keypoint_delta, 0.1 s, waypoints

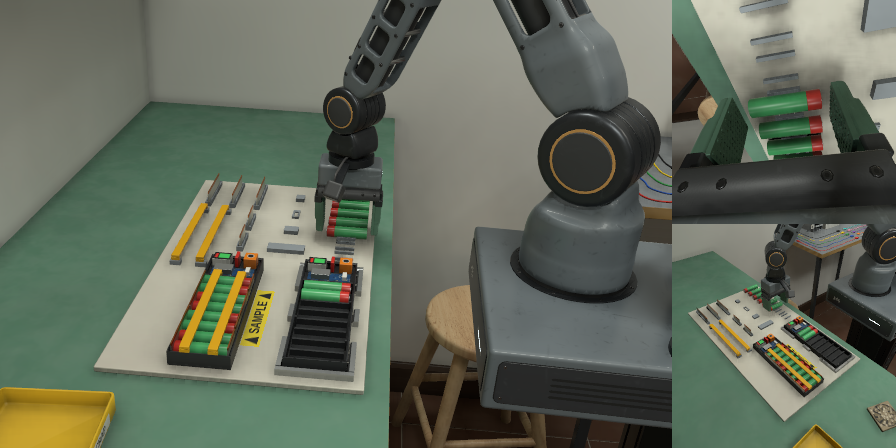R 43 520 1038, 0 100 -1, -100 0 8, 75. Base. Camera 559, 2 45 89, 100 -5 0

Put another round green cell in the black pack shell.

R500504499500500501500500503 B500500500
